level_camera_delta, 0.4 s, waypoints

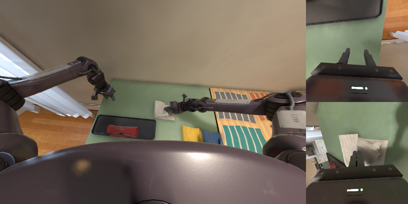R 99 706 338, -70 69 21, 69 72 -7, 2. L -302 615 378, 0 100 0, -96 0 27, 44. Base. Head 0 60. Camera 1508, 0 87 49, 100 0 0

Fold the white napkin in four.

R509483497500500500498 L500500500 B500500500 E500499
